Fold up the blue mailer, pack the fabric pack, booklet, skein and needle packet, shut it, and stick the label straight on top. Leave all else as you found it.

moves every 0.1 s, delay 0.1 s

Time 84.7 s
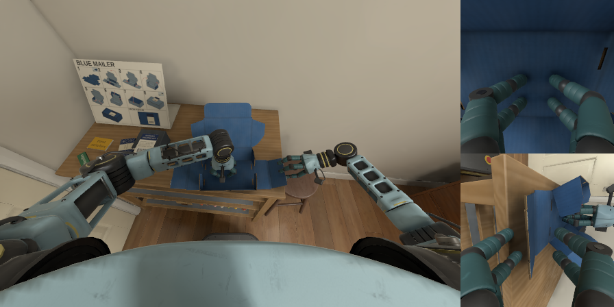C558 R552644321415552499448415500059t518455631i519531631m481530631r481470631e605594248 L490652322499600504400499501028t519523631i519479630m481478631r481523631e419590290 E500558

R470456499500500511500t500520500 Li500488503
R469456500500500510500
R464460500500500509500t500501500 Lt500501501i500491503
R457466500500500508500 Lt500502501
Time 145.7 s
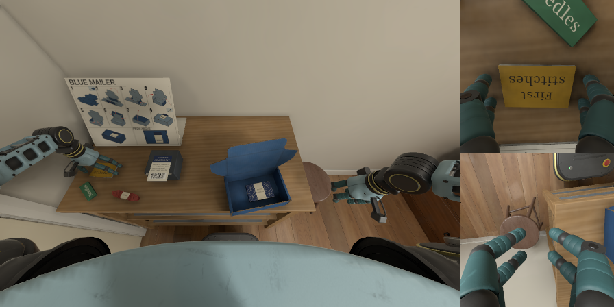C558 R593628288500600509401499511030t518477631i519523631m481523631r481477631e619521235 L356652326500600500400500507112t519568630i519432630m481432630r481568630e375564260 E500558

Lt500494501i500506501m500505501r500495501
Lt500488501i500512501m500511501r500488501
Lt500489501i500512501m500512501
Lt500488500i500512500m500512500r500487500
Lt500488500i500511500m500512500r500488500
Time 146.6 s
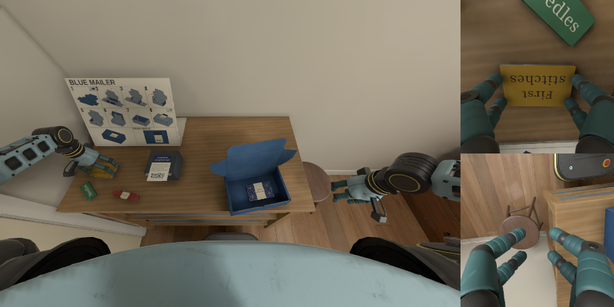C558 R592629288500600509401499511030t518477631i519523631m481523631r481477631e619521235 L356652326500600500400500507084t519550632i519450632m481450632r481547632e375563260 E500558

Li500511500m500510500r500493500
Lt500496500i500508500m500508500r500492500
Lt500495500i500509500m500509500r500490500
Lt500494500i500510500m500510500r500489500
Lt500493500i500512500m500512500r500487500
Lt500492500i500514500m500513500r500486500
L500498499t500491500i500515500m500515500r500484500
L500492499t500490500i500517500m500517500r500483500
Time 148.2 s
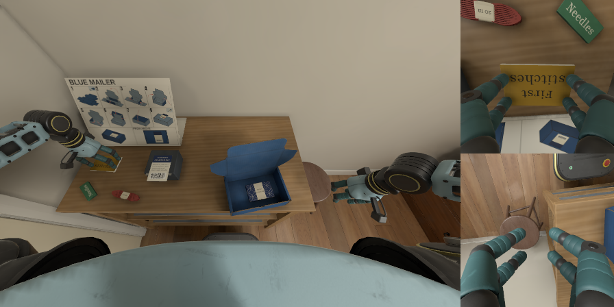C558 R592628288500600509401500511030t518477631i519523631m481523631r481477631e619521235 L377632324499600501400499508075t519546631i519455632m481455632r481546632e371555251 E500558

L567485484t500481499i500530496m500530496r500469496
L567488481t500480499i500532496m500532496r500468496
L567491478t500479498i500533495m500533495r500466495
L566494477
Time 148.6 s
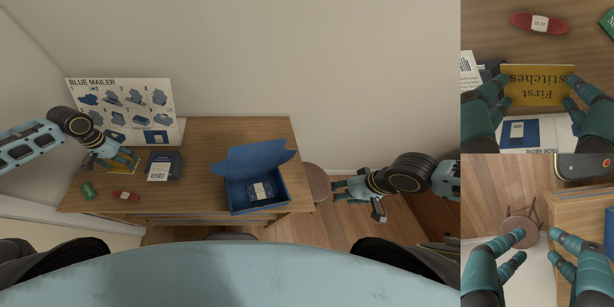C558 R592628288500600509401500511030t518477631i519523631m481523631r481477631e619521235 L400627318499600500400499508075t519546631i519455632m481455632r481546632e371554250 E500558

L564497476
L562499476
L563500475e506511520
L564501474e509511527
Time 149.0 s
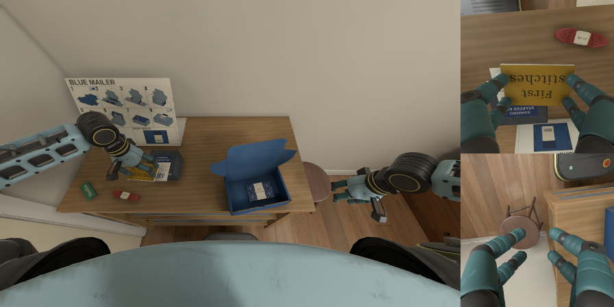C558 R592628288500600509401499511030t518477631i519523631m481523631r481477631e619521235 L422626310499600500400499508075t519546631i519455632m481455632r481546632e372557254 E500558

L564502474e512515531
L563503475500500499500
L564504476500499499500
L565504478
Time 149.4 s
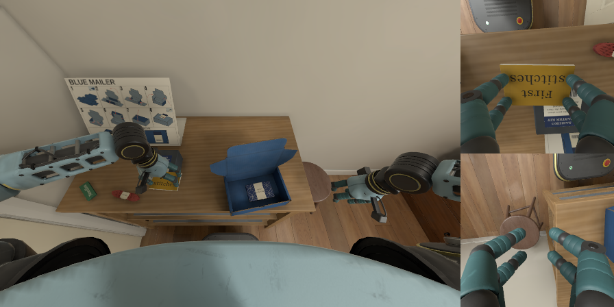C558 R592628288500600509401500511030t518477631i519523631m481523631r481477631e619521235 L445627301499600500400499507075t519546631i519455632m481455632r481546632e378564267 E500558

L566504480500498499500
L566503482501498499500
L567503485501497499500
L566502487501497499500
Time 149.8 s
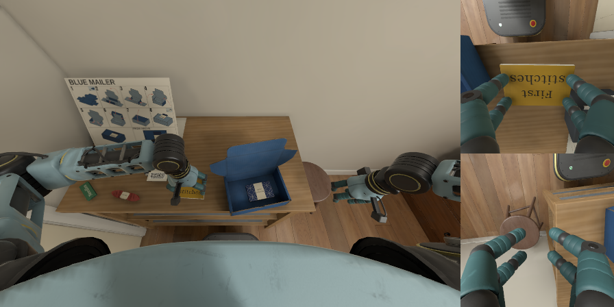C558 R592628288500600509401500511030t518477631i519523631m481523631r481477631e619521234 L468629295499600501400499505075t519546631i519455632m481455632r481546632e393575283 E500558

L565502491501497499500
L565501495502497499500
L566500500502496499500e567510525
L568499504502495499500
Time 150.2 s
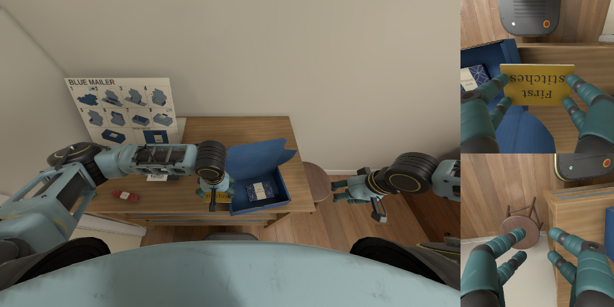C558 R592628288500600509401499511030t518477631i519523631m481523631r481477631e618521234 L489629293499600502400499501075t519546631i519455632m481455632r481546632e410581292 E500558

L567499508503493499500
L565500512503492499500
L560506515504489499500t500504500i500492500m500491500r500509500
L554513517505487499500
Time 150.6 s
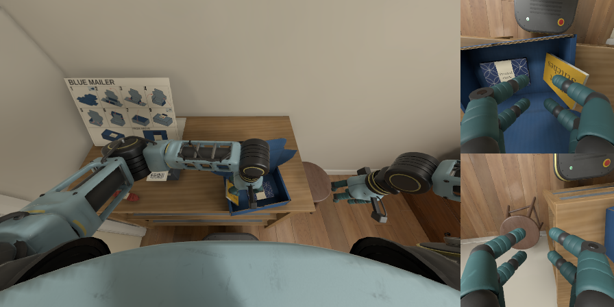C558 R592628288500600509401499511030t518477631i519523631m481523631r481477631e618520234 L513629296498600504400498492027t519526630i519483628m481484628r481516628e435582297 E500558

L535516512505490499500t500509501
L515512507
hold
L497501501
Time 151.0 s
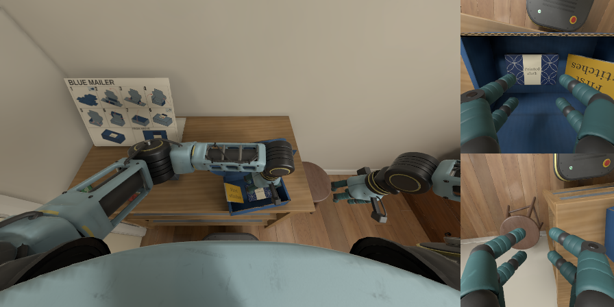C558 R592628288500600509401499511030t518477631i519523631m481523631r481477631e618520234 L524634300497600508402499481056t519537631i519464631m481464631r481536631e449583296 E500558

hold
L500500499500500499500
L500500499
hold
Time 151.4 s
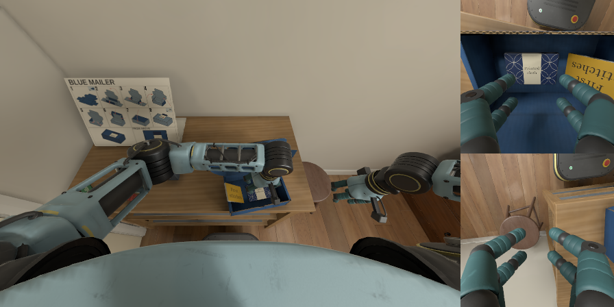C558 R592628288500600509401499511030t518477631i519523631m481523631r481477631e618520234 L524634300498600508402500481057t519537631i519463631m481464631r481537631e449583296 E500558

hold
L499485499
L495472498500501500500t500499500i500501500m500501500r500499500
L477471491501508501500t500495500i500507500m500507500r500493500
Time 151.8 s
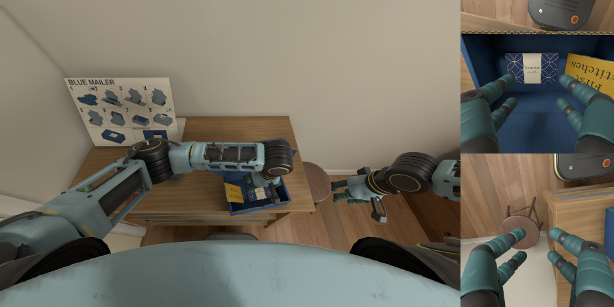C558 R592628288500600509401499511030t518477631i519523631m481523631r481477631e618520234 L524630300499600508402500482057t519537631i519463631m481464631r481537631e449582296 E500558

R497499499500501501500t500496500i500503500m500504500r500496500 L455481485501515502500t500496500i500504500m500504500r500496500
R483498501498508506500 L438494483501517502500t500493500i500510499m500510499r500490499
R468497503497516512500t500494500i500505500m500506500r500495500 L430503484500515502500t500499500i500501500m500500501r500499500
R458498505495521516500t500495500i500505500m500505500r500495500 L427508488500512503500i500499500m500499500r500501500
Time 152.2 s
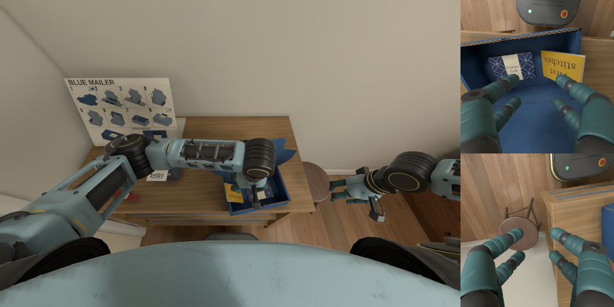C558 R587628289495600507402493519037t518473631i519526631m481526631r481473631e619523235 L506626295499599511400499499043t519530631i519471631m481471631r481529631e431581298 E500558

R457499505494521517500t500495500i500506500m500506500r500495500 L427510492500509503500t500502500
R457499505493521517500t500494500i500507500m500506500r500494500 L428509498499506502500m500498500
R456499504493520516500t500495500m500506500r500494500 L429507503
R455497502492519515500t500494500i500507500m500507500r500493500 L429505509499500501500
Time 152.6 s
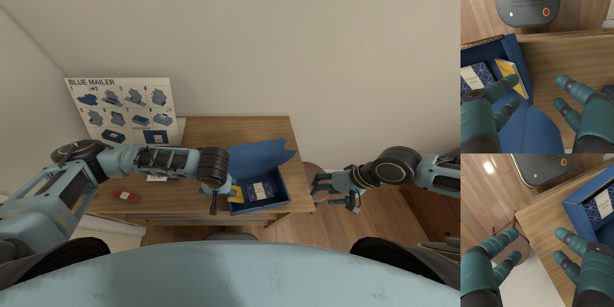C558 R572628291476597503414477545050t518466631i519533631m481533631r481467631e622532237 L481629294499599511400498508048t519532631i519468631m481468631r481532631e405578290 E500558

R455496501492517514500t500495500 L430502514500497501500
R456494499491517513500t500493500i500507500m500507500r500493500 L432500519500493501500
R456493498490516513500 L434497522499490500500
R457491498490516513500t500493500i500507500m500507500r500493500 L436494524499486499500
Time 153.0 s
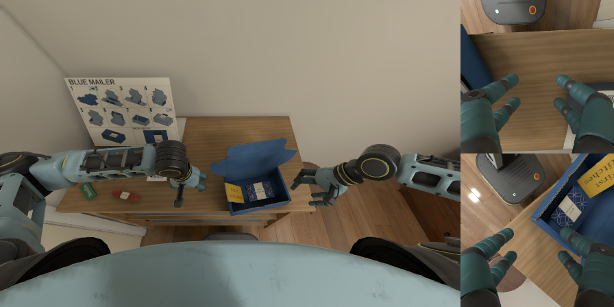C558 R558626291463593500428471563063t518460631i519539631m481539631r481461631e624539239 L461629300499599510400498503048t519532631i519468631m481468631r481532631e389572279 E500558

R457491498489516513500i500506500m500506500r500494500 L436491526499483499500
R457492498489516513500t500493500i500508500m500508500r500492500 L435489525499477499500
R457494498487516513500 L434489522499473498500
R456496500486516514500 L432490514498468498500
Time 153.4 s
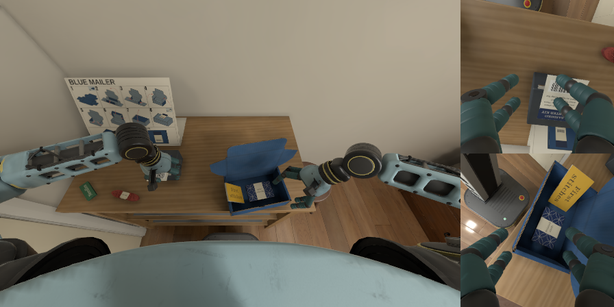C558 R541623290446584496449472581079t518452631i519547632m481548631r481452631e624554243 L435626310499600508403501476048t519532631i519468631m481468631r481532631e374560261 E500558

R456498502485516514500 L430492504498464498500
R457502503484516514500 L431497492498462498500
R459506505484515513500 L434502482498462498500
R460511507484514512500 L438508473498462498500
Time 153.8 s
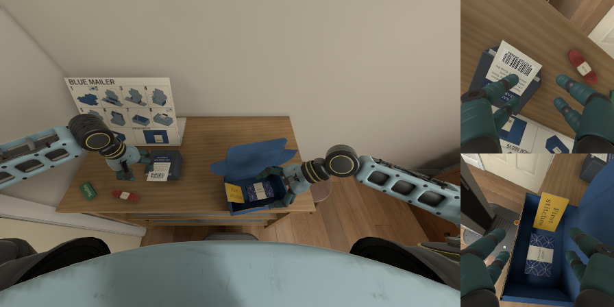C558 R525623292432573492470482594082t518451631i519549632m481549631r481451631e620571247 L411625309499600505423503436048t519532631i519468631m481468631r481532631e370551245 E500558

R462516508485512511500 L442514468498461499500e498480457
R465522509488510509500 L448523467497457499500e501486466
R469525508491507507500 L458527471497457499500e502491479
R480519504495504504500 L473522480497468499500
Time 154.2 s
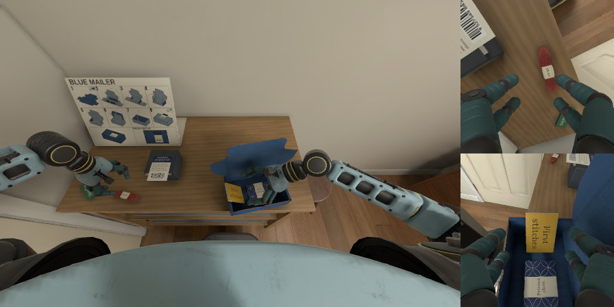C558 R513629295423564490483495598082t518451631i519549632m481549631r481451631e614583251 L393630300500600502458502409048t519532631i519468631m481468631r481532631e370546234 E500558

R491510501
R499503500
hold
hold
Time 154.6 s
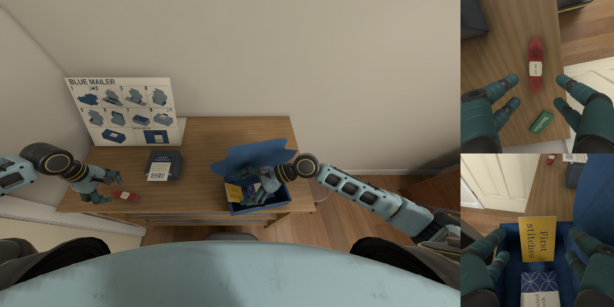C558 R509632296422561490485498599082t518451631i519549632m481549631r481451631e610589252 L388635296500600500478500402048t519532631i519468631m481468631r481532631e370544231 E500558

hold
hold
R502500500
hold
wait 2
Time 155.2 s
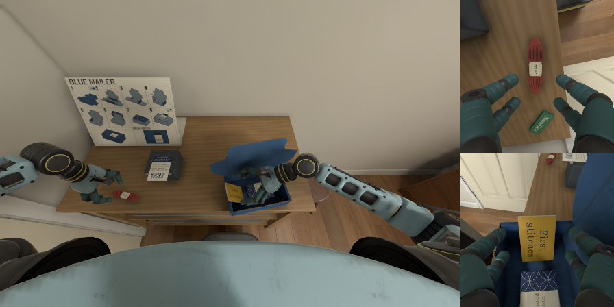C558 R510632296422561490485497599082t518451631i519549632m481549631r481451631e610589252 L389635296500600500477500403048t519532631i519468631m481468631r481532631e370544231 E500558

hold
R492505498
R484510498501500500500
R479514497
R481513497
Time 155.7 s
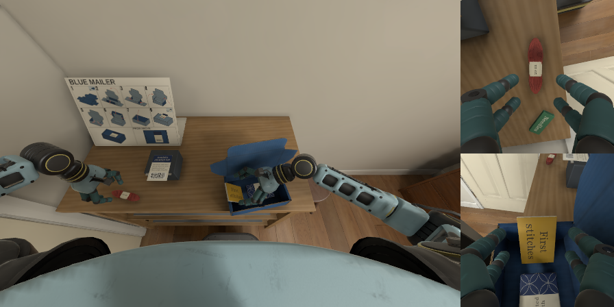C558 R506635296422561490485497599082t518451631i519549632m481549631r481451631e607592253 L388635296500600500477500403048t519532631i519468631m481468631r481532631e370544231 E500558

R484512497
R487510497
R492507498
R496503498
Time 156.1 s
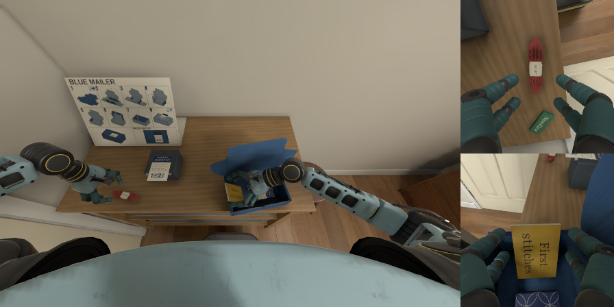C558 R500639295422561490485497599082t518451631i519549632m481549631r481451631e603596254 L389635296500600500477500403048t519532631i519468631m481468631r481532631e370544231 E500558

hold
hold
hold
Rt500512500i500490500m500488500r500512500
hold
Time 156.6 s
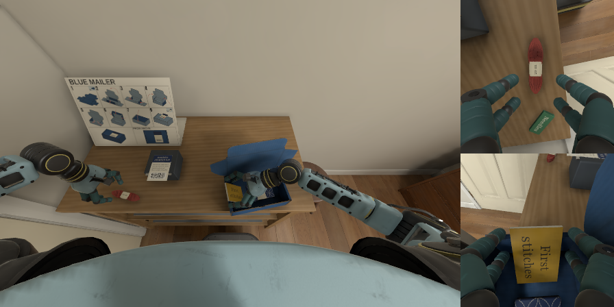C558 R500639295422562490485497599078t519453631i519547632m481547631r481453631e603596254 L389635296500600500477500403048t519532631i519468631m481468631r481532631e370544231 E500558

Rt500511500i500490500m500489500r500511500
Ri500497500m500501500r500505500
Rt500502500i500497500m500496500
Rt500506499i500491499m500489499r500510499
Rt500510499i500484498m500482498r500515498
Ri500484498r500516498
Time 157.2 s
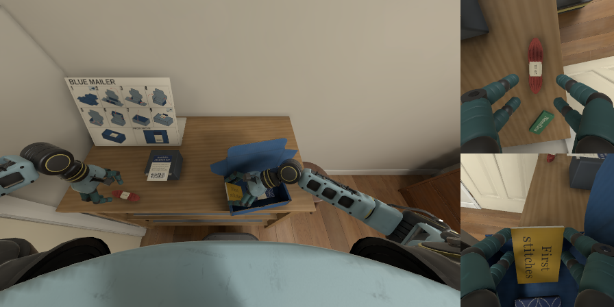C558 R500639295422562490485497599065t519461631i519541631m481541631r481460631e603596254 L389635296500600500477500403048t519532631i519468631m481468631r481532631e370544231 E500558

Rt500510499
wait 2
R503496499
R506491499
R510485499
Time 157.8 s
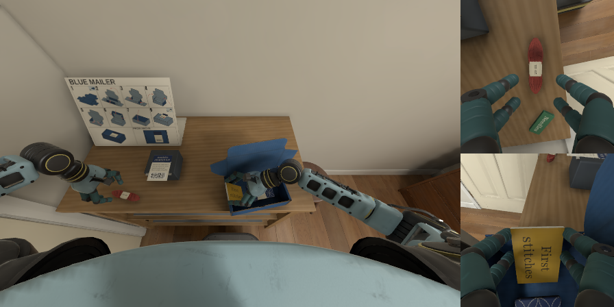C558 R500639295422562491485497599063t519461631i519540631m481540631r481461631e604595254 L389635296500600500477500403048t519532631i519468631m481468631r481532631e370544231 E500558

R511481498502499499500
R510476494509493494500
R508472491518485490500
R503475490523479486500
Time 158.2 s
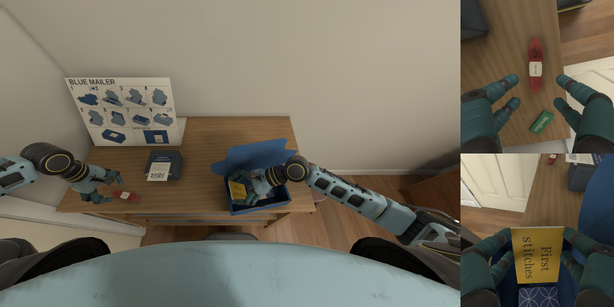C558 R503632294425565491481491598063t519461631i519540631m481540631r481461631e607591255 L388635296500600500477500403048t519532631i519468631m481468631r481532631e370544231 E500558

R500481490524476485500
R497489490523475484500
R496493491522474484500
R497497492520473484500
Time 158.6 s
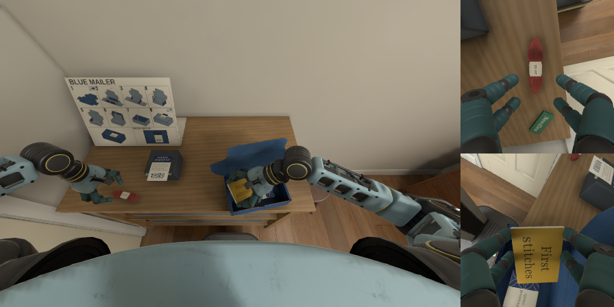C558 R504626291441580493451471582063t519461631i519540631m481540631r481461631e604591263 L389635296500600500477500403048t519532631i519468631m481468631r481532631e370544231 E500558

R498499492518472484500
R502501492516472484500
R505501493515471484500
R510502494514470483500
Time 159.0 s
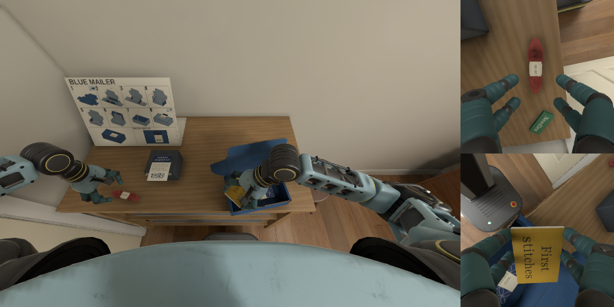C558 R504626288460591495421468553063t519461631i519540631m481540631r481461631e598591272 L389635296500600500477500403048t519532631i519468631m481468631r481532631e370544231 E500558

R515502496512468483500
R523502499510468482500
R530503502508469482500
R538503507506471484500
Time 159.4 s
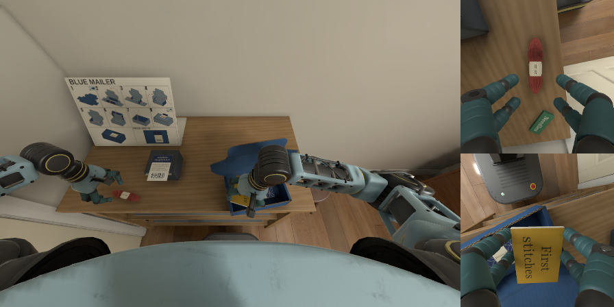C558 R509627287479598498404479519063t519461631i519540631m481540631r481461631e595589277 L389635296500600500477500403048t519532631i519468631m481468631r481532631e370544231 E500558

R544505512504475486500
R545510517502481489500
R541516520501488492500
R527525514
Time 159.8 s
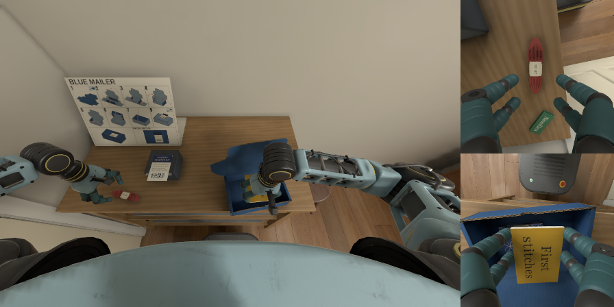C558 R523629291496600500401496487063t519461631i519540631m481540631r481461631e600582278 L389635296500600500477500403048t519532631i519468631m481468631r481532631e370544231 E500558

R514531507
R504535501
R501534499
R500529498
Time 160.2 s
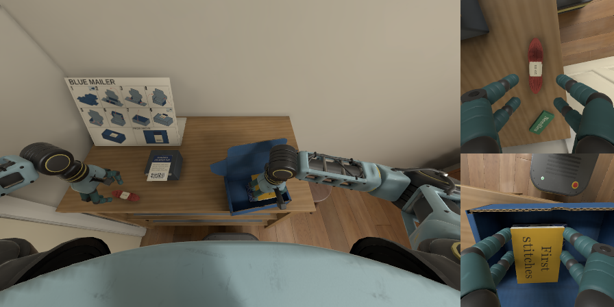C558 R530641295500600500402500482063t519461631i519540631m481540631r481461631e603583274 L389635296500600500477500403048t519532631i519468631m481468631r481532631e370544231 E500558

R501522499
R501513499
hold
hold
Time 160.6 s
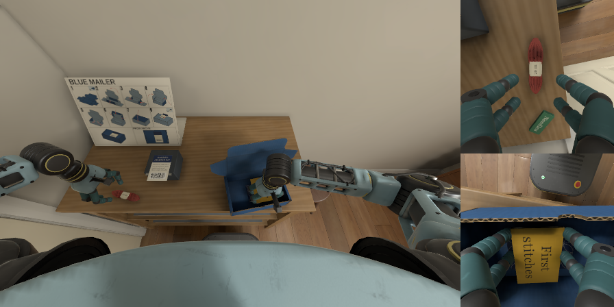C558 R530648295500600500402500482063t519461631i519540631m481540631r481461631e602585273 L389635296500600500477500403048t519532631i519468631m481468631r481532631e370544231 E500558

hold
R501502499t500511499i500484498m500483498r500517498 L503516499
Rt500508500i500488499m500487499r500513499 L506531499
Rt500503500i500496500m500496500r500504500 L506539499
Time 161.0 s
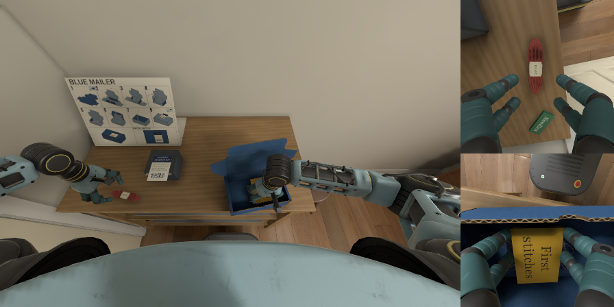C558 R530649295500600500402500482063t519461631i519540631m481540631r481461631e602585273 L389638296500600500478500403048t519532631i519468631m481468631r481532631e370546234 E500558

R501500499t500499500i500501500m500501500r500499500 L505535499
R501485499t500497500i500503500m500503500r500497500 L503530499
R501468499t500495500i500505500m500505500r500495500e503488508 L502525499
R501454499t500492500i500507500m500507500r500492500 L501516499
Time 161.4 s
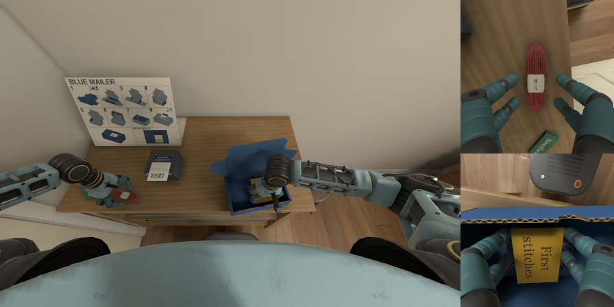C558 R530646295500600500402500482068t519459631i519543631m481542631r481459631e603583273 L390650296501600499478500403048t519532631i519468631m481468631r481532631e370550239 E500558

R503451500t500494500i500504500m500505500r500494500 Lt500495500i500505500m500505500r500495500
R519461504500501500500t500497500m500502500r500497500
R537474511501503500500
R552489514501504500500 Lt500495500i500505500m500505500r500495500
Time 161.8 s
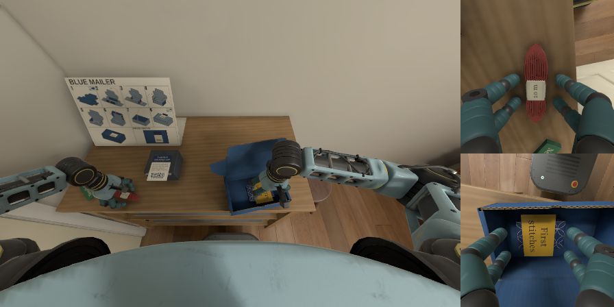C558 R531632296500600501402500482079t519452631i519547631m481547631r481453631e605578275 L390652296500600500477500403044t519530631i519470631m481469631r481530631e369551240 E500558

R560497514502504500500 Lt500495500i500505500m500505500
R563499511502505499500 L500503498500499500500t500495500i500505500m500505500r500495500
R564497508503506499500 L500503498t500495500i500505500m500505500r500495500
R563495503503507499500 Lt500495500i500505500m500505500
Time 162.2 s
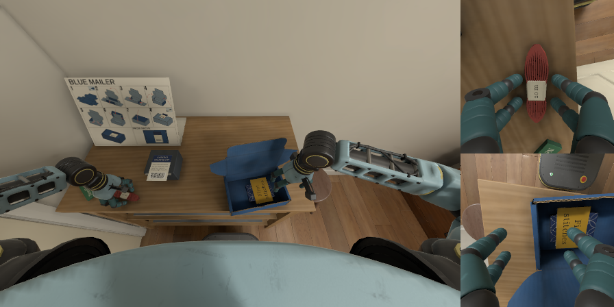C558 R554629301500600503401500488079t519452631i519547631m481547631r481453631e620564257 L390652296500600500478500402035t519525631i519474631m481471631r481526631e369550239 E500558

R563496499503507500500 Lt500495500i500505500m500505500r500495500
R563496494504507500500 Lt500495500i500505500m500505500r500495500
R559496491504507500500 Lt500495500i500505500m500505500r500495500
R540496491503505499500 Lt500495500i500505500m500505500r500495500
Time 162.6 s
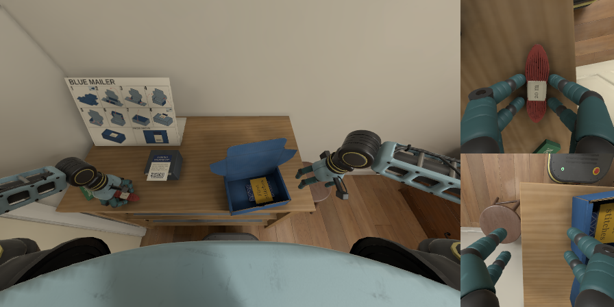C558 R576628301499600507400500496079t519452631i519547631m481547631r481453631e624548240 L390652296500600500478500402027t519521631i519478631m481474631r481522631e369550240 E500558

R519498495 Lt500500499i500501500m500505500r500495500
Lt500499500i500502500m500502500r500499500
R500500500 Lt500495499i500509498m500508498r500493498
Lt500490497i500515495m500514495r500487495
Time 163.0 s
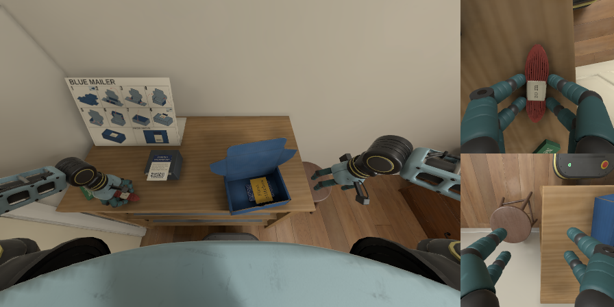C558 R584627299500600509400500500079t519452631i519547631m481547631r481453631e624544236 L390652297500600500478500402027t519521631i519478632m481477631r481520631e369550240 E500558

L499502499t500488496i500518494m500517494r500483494
L499498499i500518494
L499492499
L500482499
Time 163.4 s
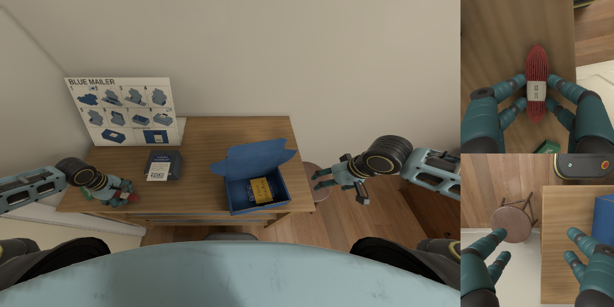C558 R584627299501600509400501500079t519452631i519547631m481547631r481453631e625544235 L390652296500600500478500402024t519519631i519479631m481479631r481518631e369550239 E500558

L502472500500502500500
L511461505500507500500
L521453511501513500500
L533450518501513500500
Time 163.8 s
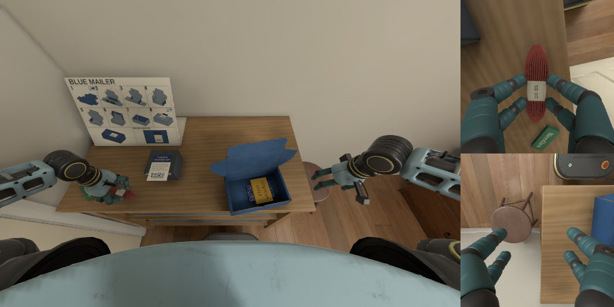C558 R584627299501600509400501500079t519452631i519547631m481547631r481453631e625544236 L393639298500600501471501404023t519519631i519479631m481479631r481518631e369547236 E500558

L541452523500509500500
L548456524
L552459522
L554463517
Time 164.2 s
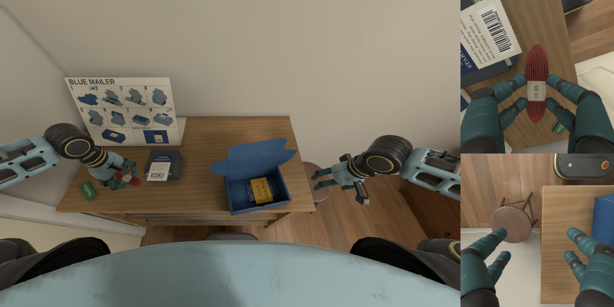C558 R584627299501600509400501500079t519452631i519547631m481547631r481453631e625544235 L409623306500600501464501407023t519519631i519479631m481479631r481518631e370550243 E500558

L556466511500499500500
L559469505500498500500e509513543
L562472500500497500500e513511547
L563476493e517508549
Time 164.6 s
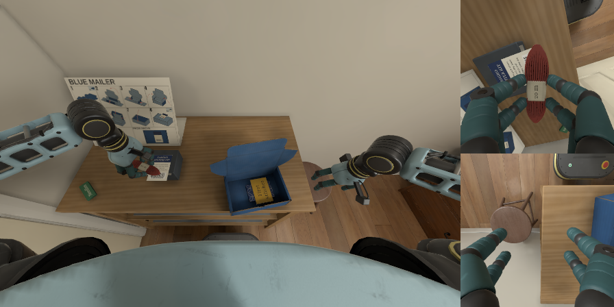C558 R584627299501600509400501500079t519452631i519547631m481547631r481453631e625544235 L429612309500600501466501406023t519519631i519479631m481479631r481518631e373555257 E500558

L564480488e522511550
L562486483e526510549
L561490480500501499500e531512548
L561496476500504499500e535512547
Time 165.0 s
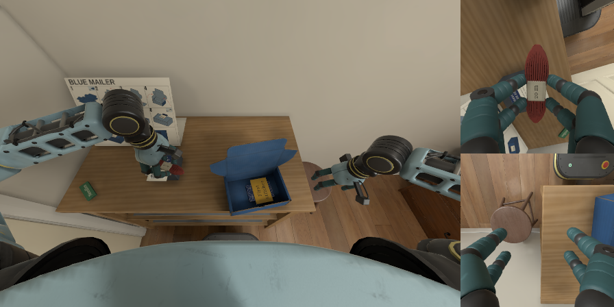C558 R584627299501600509400501500079t519452631i519547631m481547631r481453631e625544235 L452606304499600501467500406023t519519631i519479631m481479631r481518631e381558275 E500558

L562499474500506499500
L563504474500509499500
L562508474500511499500
L562513477501515499500
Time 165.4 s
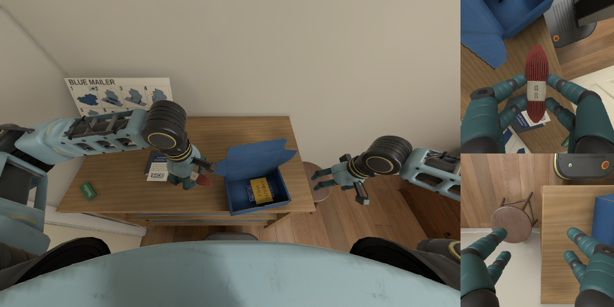C558 R584628299501600509400501500079t519452631i519547631m481547631r481453631e624544235 L474607295499600501458501409023t519519631i519479631m481479631r481518631e399563292 E500558

L562517480501520499500
L563521486501526499500
L562524491501531498500
L559527499502535498500
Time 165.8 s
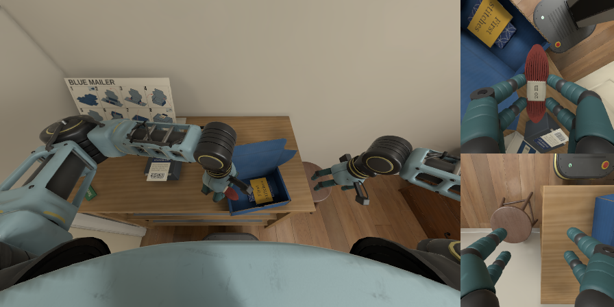C558 R584628299501600509400501500079t519452631i519547631m481547631r481453631e624544235 L496614290499600502434501425023t519519631i519479631m481479631r481518631e421568301 E500558

L554528506503539499500
L547527513503544499500e542497505
L541526517503547500500
L533524518503547500500
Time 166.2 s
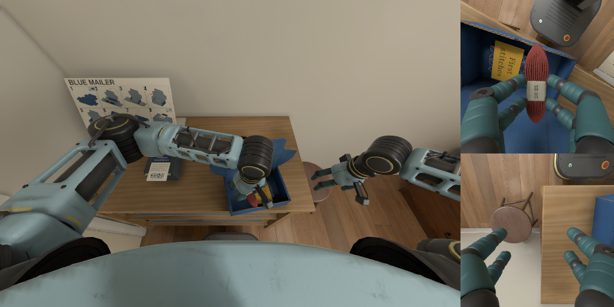C558 R584627299501600509400501500079t519452631i519547631m481547631r481453631e624544235 L514624293500600504406502467023t519519631i519479631m481479631r481518631e438568303 E500558

L525521518503546500500
L518518515503545500500
L512518513503542501500
L506522508503529500500
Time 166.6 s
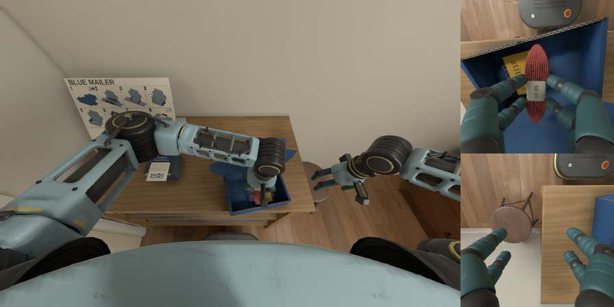C558 R584627299501600509400501500079t519452631i519547631m481547631r481453631e624544235 L521630298502600506401501515023t519519631i519479631m481479631r481518631e444568303 E500558

L502527504
L499530501
L499529499
L499524499
